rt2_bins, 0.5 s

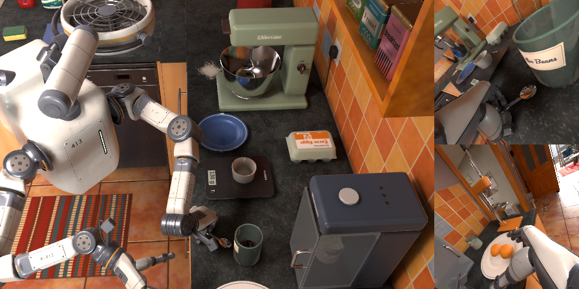R 564 -111 152, 57 74 -37, 79 -61 -1, 96, tips 15 -12 123, 21 106 124, 4 106 125, -13 107 122, -28 104 102. L 482 94 -6, 0 3 -100, 12 -99 -3, 7, tips 17 -30 104, 18 -62 106, 7 -43 72, -10 -40 64, -21 -39 57. Camera 921 -368 1112, -44 50 -75, 75 66 1

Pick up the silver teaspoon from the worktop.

0 128 128 128 128 128 128 0 128 128 128 128 128 128 128 128 128 128 128 128 128 128 128 128 128 128 128 128 128 234 127 130 130 127 127 130 128 128 131 128 128 130 128 128 130
